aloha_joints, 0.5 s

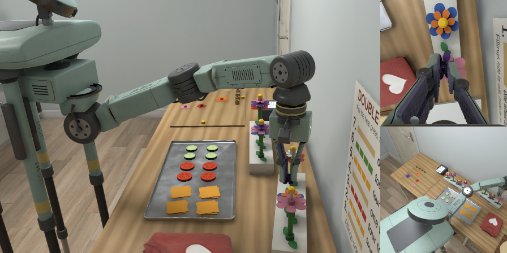R joints -15 110 89 47 75 104 57, 867 -112 1012, 0 0 -100, 100 -3 0, 10. Torso joints 616. Base. Camera 971 -901 1479, -37 84 -40, 93 37 -7
[-0.265, 1.928, 1.559, 0.829, 1.314, 1.818, 1.001, 0.08, 0.616, 0.000, 0.000, 0.000]

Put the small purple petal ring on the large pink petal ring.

[-0.173, 1.913, 1.583, 0.719, 1.336, 1.818, 1.016, 0.08, 0.616, 0.000, 0.000, 0.000]
